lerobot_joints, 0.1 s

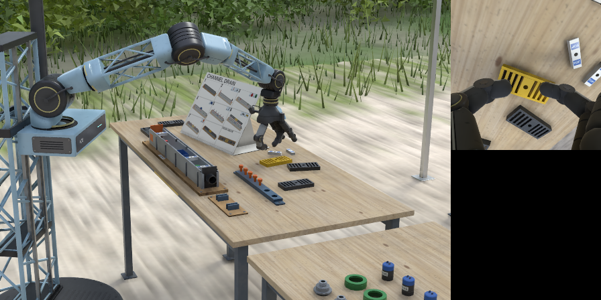R joints -5 66 47 71 -47 63 -2, 787 403 60, -1 1 -100, 54 84 0, 41, tips 0 -33 157, 30 124 157, 0 31 160, -30 125 156. Torso joints 502. Base. Camera 1033 -2410 925, -14 94 -30, 99 15 0
{"j1.pos": -4.9, "j2.pos": 65.6, "j3.pos": 46.5, "j4.pos": 70.7, "j5.pos": -47.0, "j6.pos": 62.9, "j7.pos": -2.4, "grip.pos": 27, "thumb_x.pos": 0.0, "thumb_y.pos": -33.1, "thumb_z.pos": 157.5, "index_x.pos": 30.3, "index_y.pos": 124.2, "index_z.pos": 157.5, "middle_x.pos": 0.0, "middle_y.pos": 30.8, "middle_z.pos": 159.9, "ring_x.pos": -30.3, "ring_y.pos": 125.1, "ring_z.pos": 156.5, "t1.pos": 502.5, "forward.pos": 0.0, "left.pos": 0.0, "turn_left.pos": 0.0}

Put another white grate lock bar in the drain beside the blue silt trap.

{"j1.pos": -11.5, "j2.pos": 70.8, "j3.pos": 45.2, "j4.pos": 58.9, "j5.pos": -46.7, "j6.pos": 65.9, "j7.pos": -4.1, "grip.pos": 27, "thumb_x.pos": 0.0, "thumb_y.pos": -32.9, "thumb_z.pos": 157.5, "index_x.pos": 30.3, "index_y.pos": 124.9, "index_z.pos": 156.9, "middle_x.pos": 0.0, "middle_y.pos": 31.4, "middle_z.pos": 159.9, "ring_x.pos": -30.3, "ring_y.pos": 125.1, "ring_z.pos": 156.6, "t1.pos": 502.4, "forward.pos": 0.1, "left.pos": 0.0, "turn_left.pos": 0.0}
